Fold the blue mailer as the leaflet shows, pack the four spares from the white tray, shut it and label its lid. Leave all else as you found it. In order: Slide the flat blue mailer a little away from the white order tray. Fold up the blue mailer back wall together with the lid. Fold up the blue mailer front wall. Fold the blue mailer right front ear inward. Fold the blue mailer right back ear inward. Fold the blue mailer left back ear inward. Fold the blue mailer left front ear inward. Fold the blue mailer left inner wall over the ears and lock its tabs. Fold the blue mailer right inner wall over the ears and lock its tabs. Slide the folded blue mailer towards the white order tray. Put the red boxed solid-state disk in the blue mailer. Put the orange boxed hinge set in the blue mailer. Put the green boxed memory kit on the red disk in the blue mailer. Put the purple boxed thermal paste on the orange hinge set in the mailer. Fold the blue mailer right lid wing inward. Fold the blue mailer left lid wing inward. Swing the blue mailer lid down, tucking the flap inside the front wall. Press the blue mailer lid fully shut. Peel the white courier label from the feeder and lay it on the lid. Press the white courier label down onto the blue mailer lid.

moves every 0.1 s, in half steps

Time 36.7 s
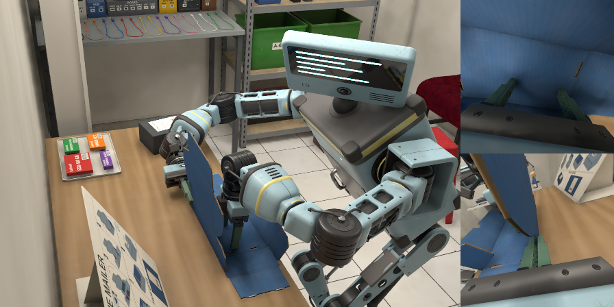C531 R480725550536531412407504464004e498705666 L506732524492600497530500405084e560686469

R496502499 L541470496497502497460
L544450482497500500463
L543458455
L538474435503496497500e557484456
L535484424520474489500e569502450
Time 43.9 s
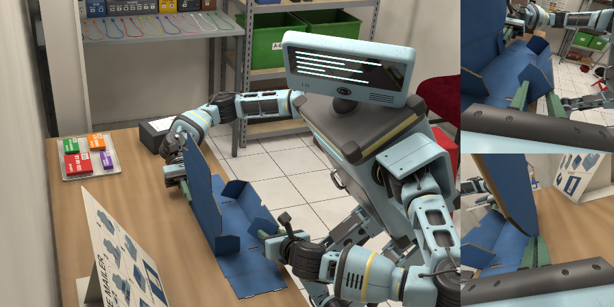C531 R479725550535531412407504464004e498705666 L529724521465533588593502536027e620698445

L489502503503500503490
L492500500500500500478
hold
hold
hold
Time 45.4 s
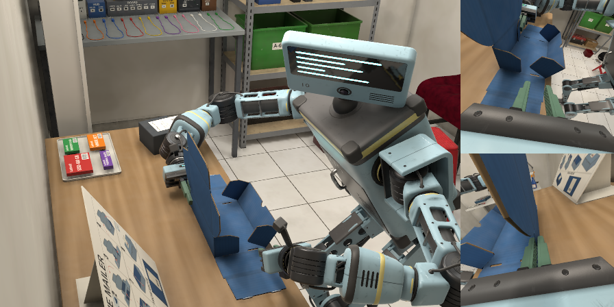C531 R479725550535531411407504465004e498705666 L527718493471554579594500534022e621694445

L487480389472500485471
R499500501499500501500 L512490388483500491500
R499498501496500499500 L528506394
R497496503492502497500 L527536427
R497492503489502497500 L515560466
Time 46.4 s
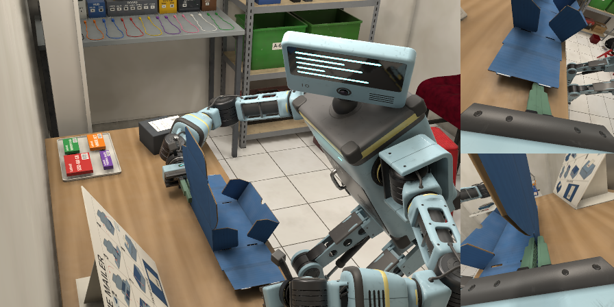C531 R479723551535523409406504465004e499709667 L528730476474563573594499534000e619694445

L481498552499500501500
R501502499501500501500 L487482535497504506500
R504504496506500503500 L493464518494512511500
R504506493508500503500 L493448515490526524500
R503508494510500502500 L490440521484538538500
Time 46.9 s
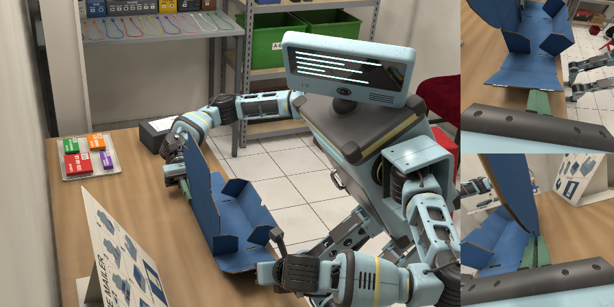C531 R479724550535527410406504465004e499707667 L526721483475564573597514521000e616693445

R503508494508500503500 L487438532479548551500
R501506496506500503500 L485440539477554556500
R501502499504500501500 L482446548477558556500
R500502500 L479452551475558555500
L478462555475556555500e456490506
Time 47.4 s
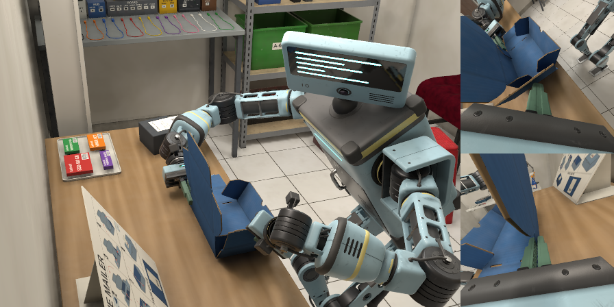C531 R479725550535530411407504464004e498706666 L521707495478569569574559466000e607691446

L478470558477556556500e462490507
L481478558477556556500
L481488552478552552525
L480502539487532532500
L480514525497510511540
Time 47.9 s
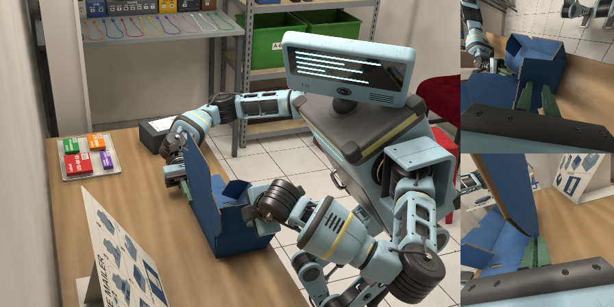C531 R479725550535530411406504465004e498706666 L515704508476571566525570433027e597691448

L487530513501500501540
L494542508499500499534
L493542518490500496500
L488534531482500493500
L490520524483500494500
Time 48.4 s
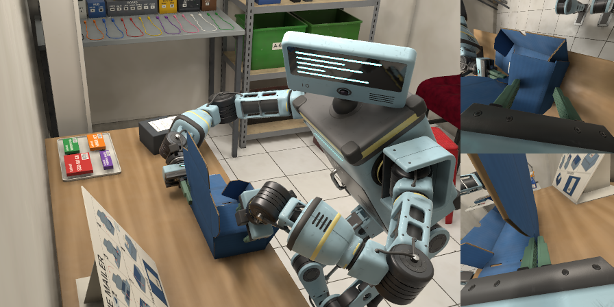C531 R479725550535531411406504465004e498705666 L513713513479577560527564428068e592693449

L496508510
hold
hold
R506502494501500501540
R510502493504500501540
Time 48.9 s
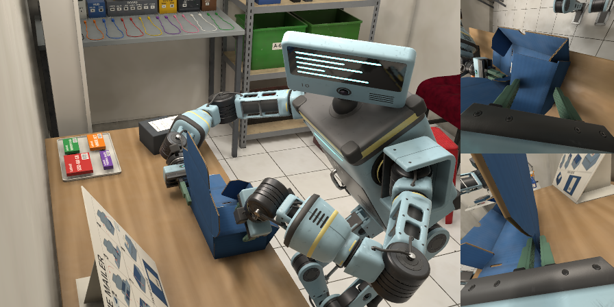C531 R480725550535532412406504465019e498705666 L513713514479578559527563427068e591693450

R499500504511500506540
R484496521520500509532
R482496539524500507500e496448515
R494494551524500507500e502446531
R522480551514500506500
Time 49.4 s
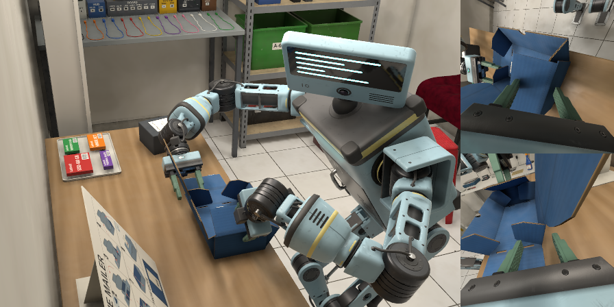C531 R478724558531549419406504466058e497695670 L513713514479578559527563427068e591693450

R552460542501498501537
R569438528483498497500
R569424511465500495500
R555446482461500491500
R537478458463500488500
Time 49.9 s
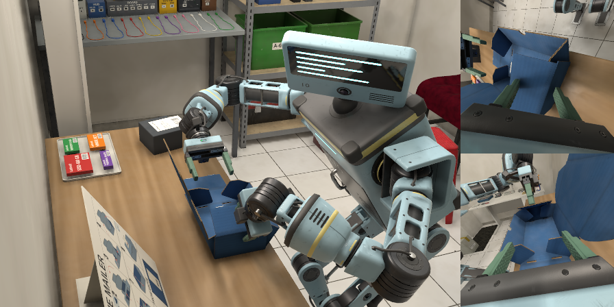C531 R494709561533528410406500465095e503696683 L513713514479578559527563427068e591693450

R519510456470500487500
R509526472479500490500
R503520489489500494500
hold
R500508500
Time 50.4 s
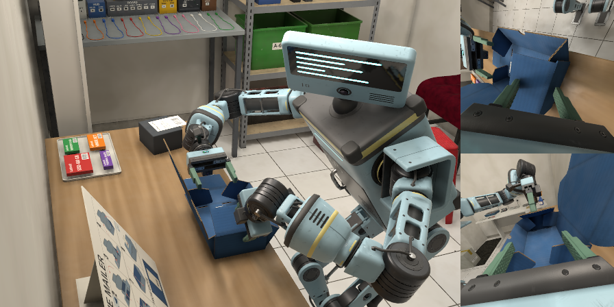C531 R496712555534514407406502465095e503708679 L513714514479578559527563427068e591693450

hold
R500508500501500501488
R504512501503500497500
R507514504504502496500
R506516503503502497500
R500518500503500497484
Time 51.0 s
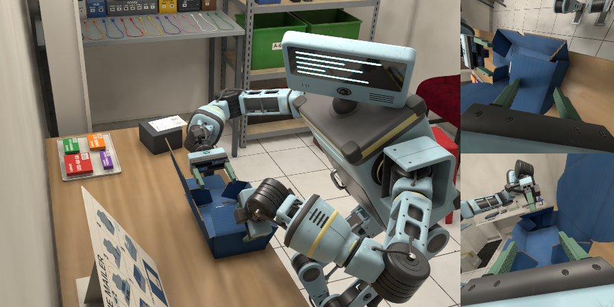C531 R497713556533513407406505467082e503708680 L513714514479578559527563427068e591693450

R496520499
R493520498503498503479e497498494
R493524498503498506500
R493522498501500507480
R493522498500500508500
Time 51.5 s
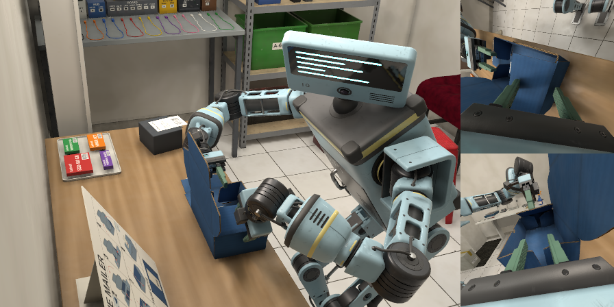C531 R496715555534513407406503466033e503709679 L513714514479578559527563427068e591692450

R493518498498500510489
R494518500501500507500
hold
hold
hold
R501512501504500499505
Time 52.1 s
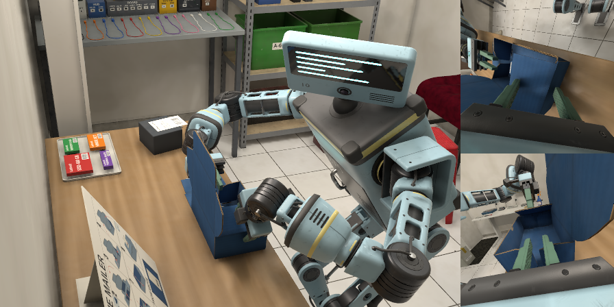C531 R495716555533513406406497467022e504710679 L513714514479578559527563427068e591692450

hold
R501510501504500499511
hold
R501514501
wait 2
R499518501501498507500
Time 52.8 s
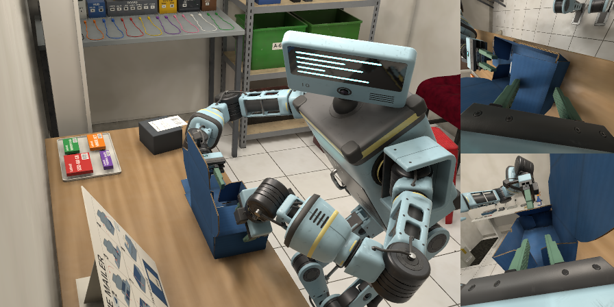C531 R495715555532513406406498467031e503710679 L513714514479578559527563427068e591692450

R497520500500496514496
R496520499498496518500
R494518500495496518500
R496518499500498511500
R497518500
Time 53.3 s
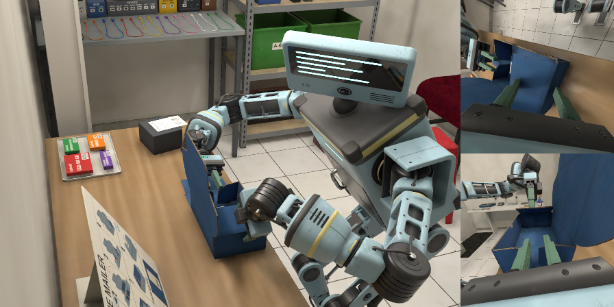C531 R494716555533512406408483465026e504712678 L513713514479578559527563427068e591692450

hold
hold
L490516504477502491500
L484530507454504484497
L484532507451504484500e435462530
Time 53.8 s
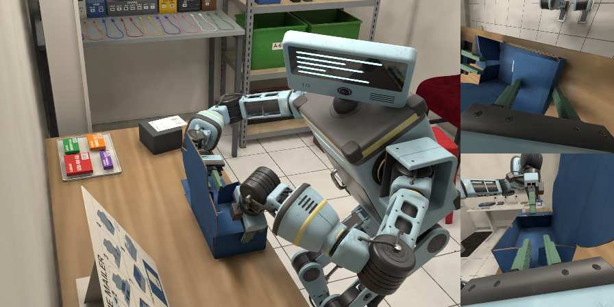C531 R494716554533513406408483465026e504712678 L511717515486590542529544415065e583690453

L492528500459502487496e450468526
L499524496466500488500
L499526496468500490495
L499522496469500491500
L502522493472500491492
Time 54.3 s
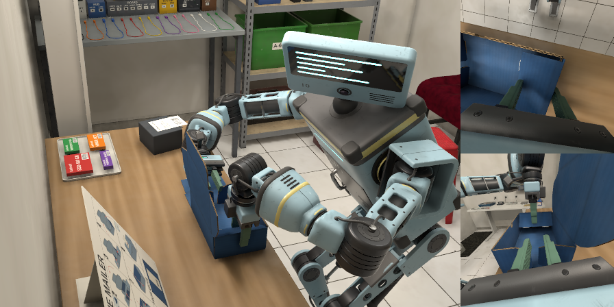C531 R494716554533513406408483465026e504712678 L511723514495599515532516406056e572684459

L502522490477500491500
L502522490483500494491
L500518492487500496500
L503516492492500497491
L503510486
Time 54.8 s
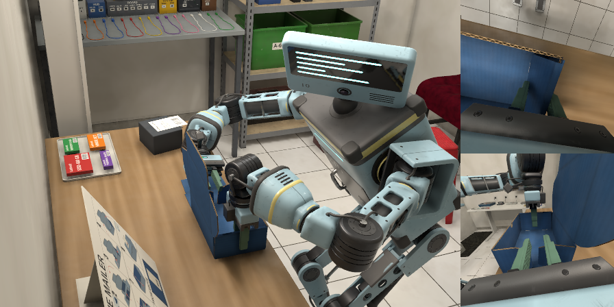C531 R494716554533513406408483465026e504712678 L512728511500600500532500405031e569683462

L503504483499500499490
L502496487500500500475
L502492490
L502492493
L500492497
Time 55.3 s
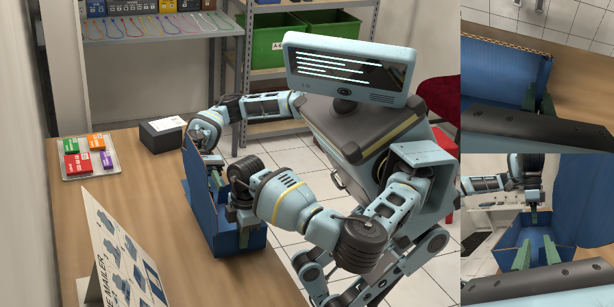C531 R494716554533513406408483465026e504712678 L513727509500600500532500405009e571683460

hold
L497498500
L497512500
L497524500
L499530501
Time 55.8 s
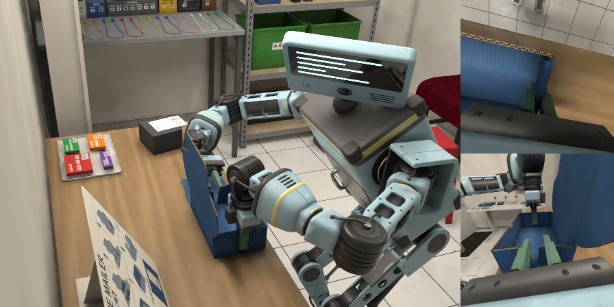C531 R494716554533513406408483465026e504712678 L513728509500600500532500405010e570684460

L499536501
L500534500
L500524500
L500510500
L500500500e497492503
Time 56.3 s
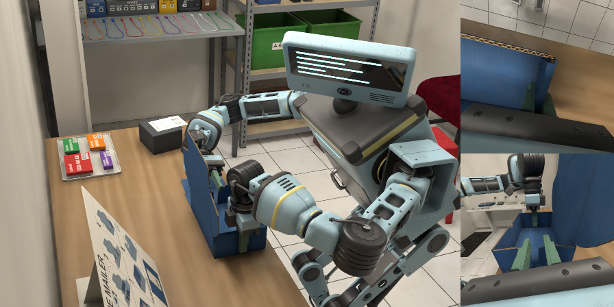C531 R494716554533513406408483465025e504712678 L513730509500600500532500405009e571685460

hold
L499500501
hold
hold
R496508507 L500500500500500497495
R493500515506500500500
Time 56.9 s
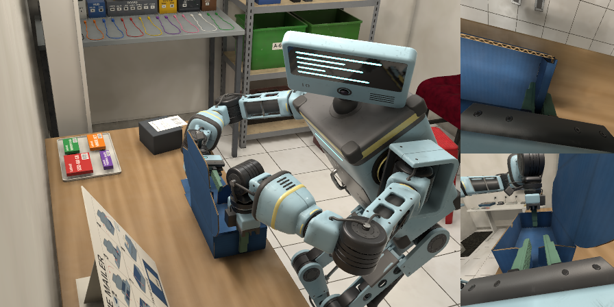C531 R494716555533513407408483465025e504712678 L513730509500600500532500405009e571684460

R484496546513502502500
R478494577524502502474
R477498592540504503500e515420561
R482500593554508504500e515404553
R483504592561508505500e516410543
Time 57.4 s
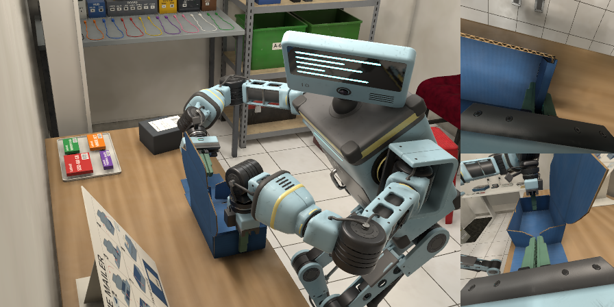C531 R489715574529540413407491465000e507696691 L513730509501600500532500405009e570684460

R482506590561508505500e515426530
R476506590549506505500e515448521
R473506590534504503500 L500500500
R472510589518502502500 L500500500501500501500
R473518582 L500500500504500501500
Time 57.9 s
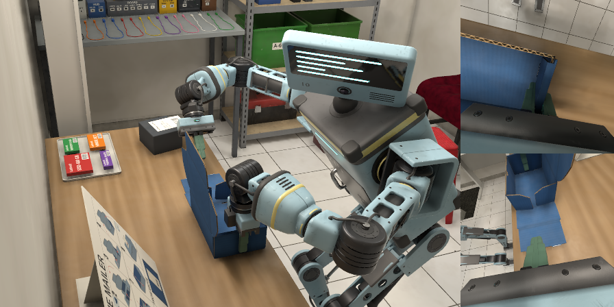C531 R482717598523570433405500468000e513685700 L513730509500600501532501405009e571684460

R485536545 L499494499507500502500
R497560506 L499492499508500503500
R503560486 L500494497510500504500
R506544480 L500496500508500503500
R512522466
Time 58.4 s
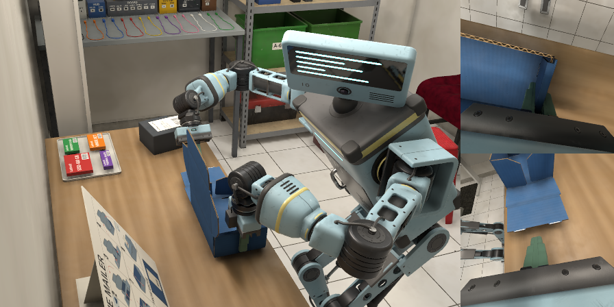C531 R481728603523571433405500468000e514689701 L513729509498600507532507406009e573685458

R518508452e479494476 L500498500
R519502445
R516496448501498501500
R512480463499494504500 L499500504500500500500
R507466479496488510500 L497504508497500500500
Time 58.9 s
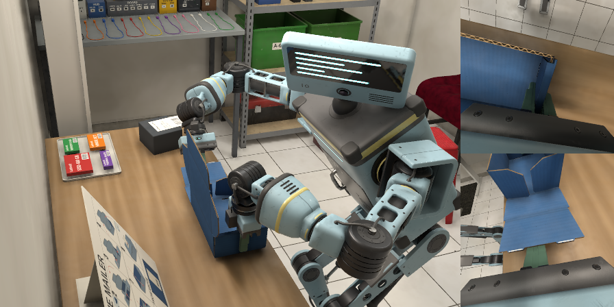C531 R485729590523571434406499466000e509688695 L513729509499600507532507406009e573685458

R506450486491474525500 L500506503492500497500
R507440479487460538500 L501506501489500497500
R509438469484448549500 L500506500
R512440461482444553500 L500504500493500498500
R516446454481442555500e481482466
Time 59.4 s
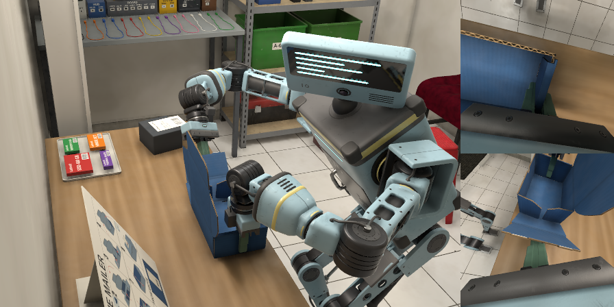C531 R487714583523571434433462436000e506685690 L513730509500600501532501405009e571685460

R519454448481440555500
R521462444481440555500
R521472441481442555500
R519480442481442555500
R516488448482446551525
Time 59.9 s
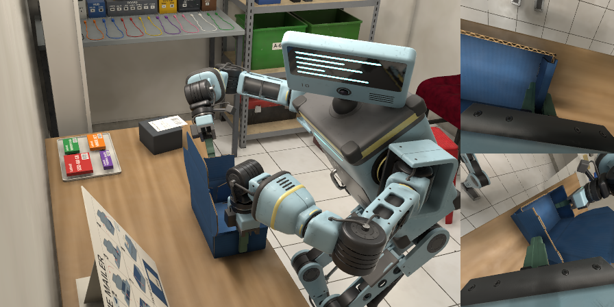C531 R493704568523571433503431428000e500683677 L513730509500600500531500405009e571684460

R509502458490466532500
R500514469497488511540e490502473
R497530483499498501540e496506487
R499540490500502500534
R506542480511502503500
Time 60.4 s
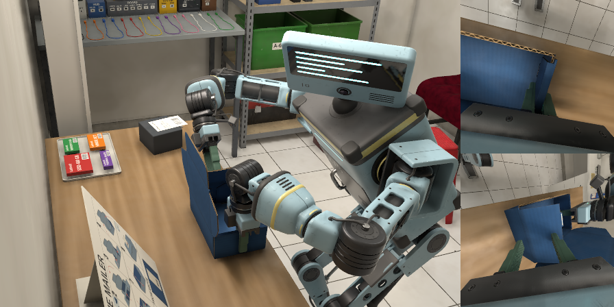C531 R494709561523571434524430433063e498686671 L513730509501600500533500405009e570684460

R510536468520500506500
R507522476515500504500
R503508492
hold
hold
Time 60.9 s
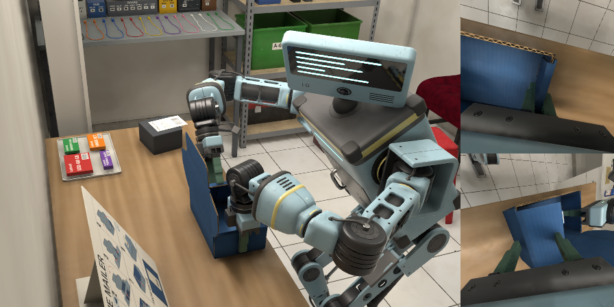C531 R495714556521578440525437427068e496684664 L513730509500600500532500405009e571684460

R503516494525500509500
R503530492546500516497
R503530492549500516497
R500528497541500513500e501458432 Le500500500
R499526501534500512500
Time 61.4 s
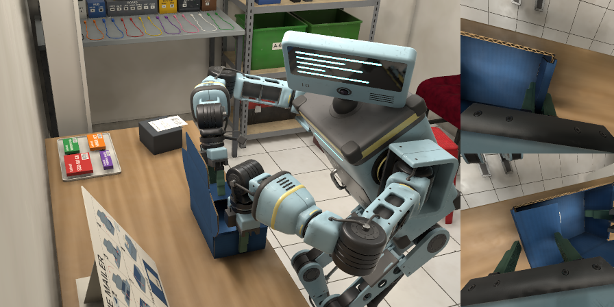C531 R496720555512594469531466411068e495675649 L513730509500600500532500405009e571684460

R499524504531500512500
R497522506530500510488
R497520506528500509483
R496520510524500507500
R496520510518500507492
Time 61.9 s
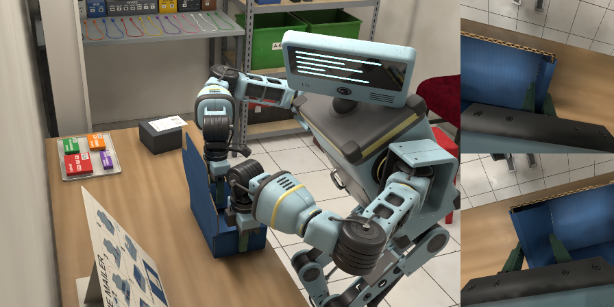C531 R495726557503600494533493406048e496670637 L513730510500600500532500405009e571684460

R497518508511500506500
R497514508507500502491
R497510514504500501500
R495502518501500501475
R496496513
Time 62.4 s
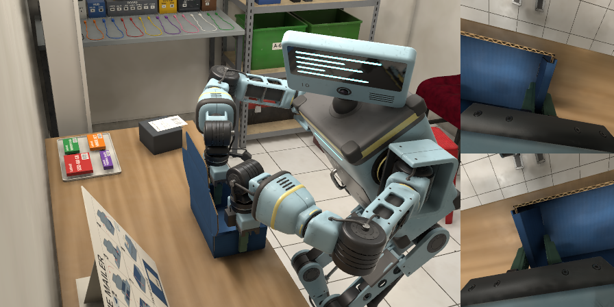C531 R494728559500600500533500406025e496670637 L513730510500600501532501405009e571684460

R496492510
R499492504
R500490500
hold
R500496500
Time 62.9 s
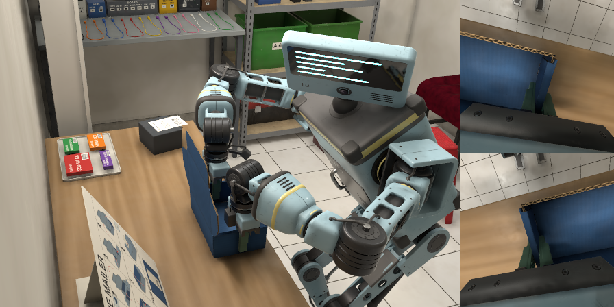C531 R494727561500600501533501406009e497669638 L513730509500600501532501405009e571684460

R500510500499500499497
R500522500
R500528500500500500500
R500534500500500500504
R500534500
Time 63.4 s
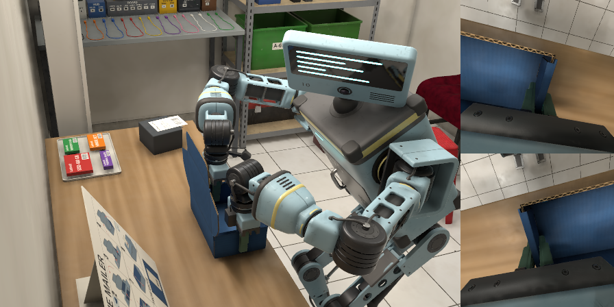C531 R494730560499600500533500406009e496671638 L513730509501600500532500405009e570684460

hold
R500508500501500499500
R500500500
R500498500
hold
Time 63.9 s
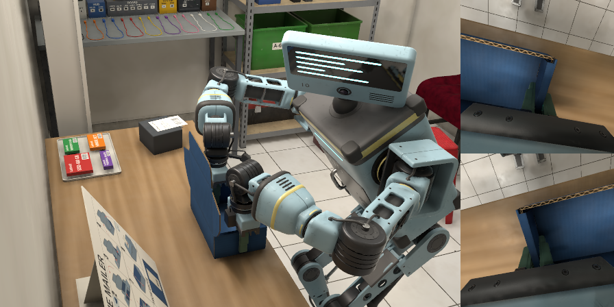C531 R494731560500600500533500406009e496672638 L513730509501600500532500405009e570684460

hold
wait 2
B500499501
B501496503
B503491505
B505486508
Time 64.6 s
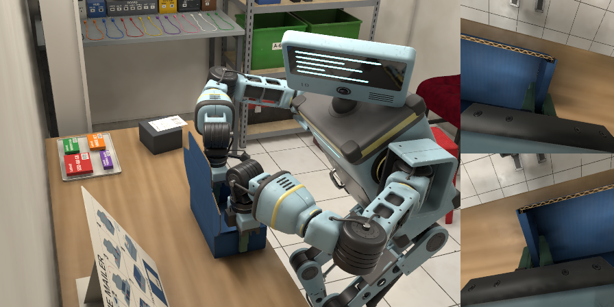C531 R493731561500600501534501406009e495672638 L513730510501600500533500406009e571684461

B506482512
B507479515
B508475517
B509472519
B510469520
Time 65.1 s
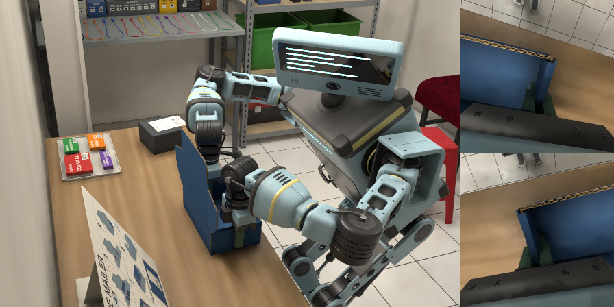C531 R487731564500600500539501408009e484672641 L509730514501600500538500408009e570684469

B511467522
B512465524
B512464525
B512463525
B513463525
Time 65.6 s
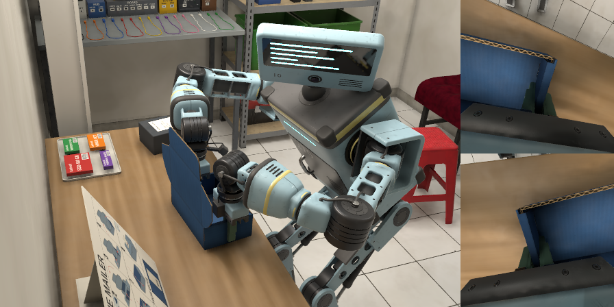C531 R478731568500600500547501412009e468672645 L504730521501600501546500411009e569684481

B513463524
B512464524
B511466523
B511468522
B510470520
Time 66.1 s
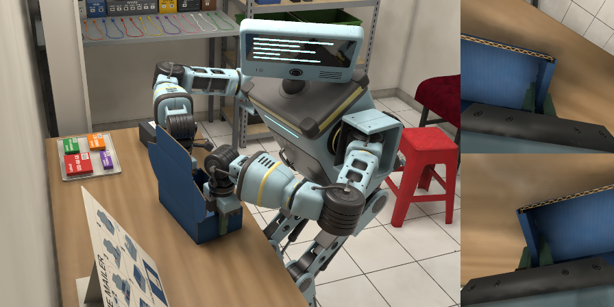C531 R468731572500600500555500416009e451672647 L499730527501600500554500416009e566684493

B509473518
B507477515
B506480513
B505484511
B504489508
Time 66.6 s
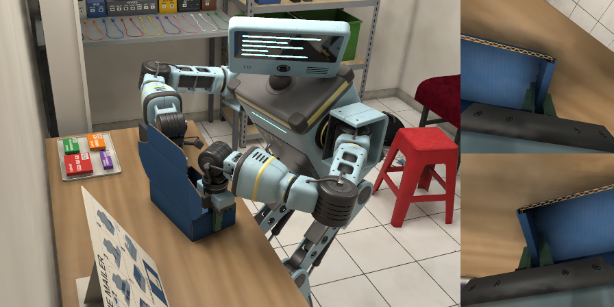C531 R461731573500600500559500420009e441672647 L495730530501600501559500419009e564684500

B502493504
hold
hold
hold
hold
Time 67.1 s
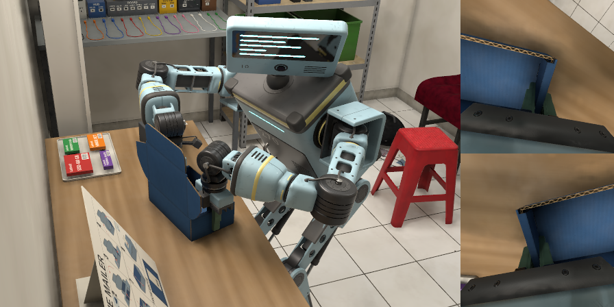C531 R461731573500600500560500420009e439672648 L494730530501600501559500420009e564684501

hold
R500500503 L499500501500500500500
R498500510500506500500 L491500506500506500500
R497500523500510500500 L480500511500510500500
R494500537500516500500 L466500519500516500500
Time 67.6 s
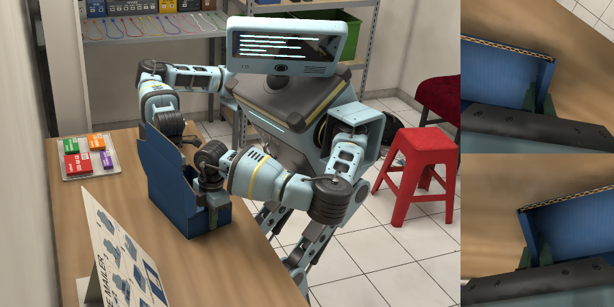C531 R460731577500600500555500417009e438672650 L491730532501600501555500416009e562684502

R492500544500522500500 L457500522500522500500
R492500538500518500500 L462500521500520500500
R495500527500514500500 L473500515500514500500
R500500514 L486500508
R499498504500502500531 L497498503500502500531
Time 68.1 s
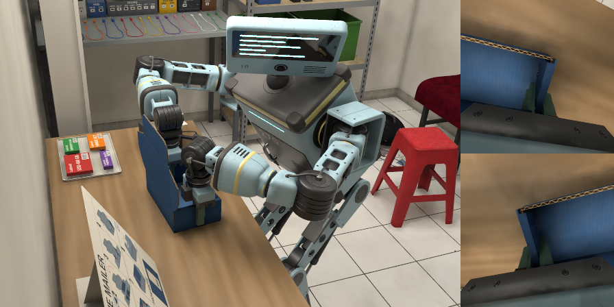C531 R459731584500600500544500410010e435671658 L484730536501600501543500410009e553685506

R500494500 L500494500
R500486500 L500486500
R500470500 L500468500
R500452500 L500454500
R500434503 L500456500
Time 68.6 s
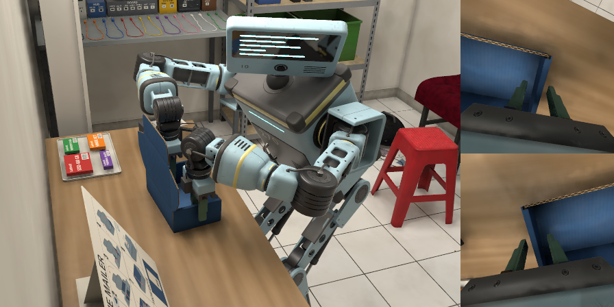C531 R459722585500600500544500410040e436668658 L484723536500600501543500410040e553682506

R497426511e507462513 L500462500
R488432548e498466549 L501460499
R475446586500506500540e490476585 L501452499e500468506
R449474603500536500540e487492607 L506450494501496499500e508458506
R428500595500566500540e490506605 L514454486509490497500e520460500
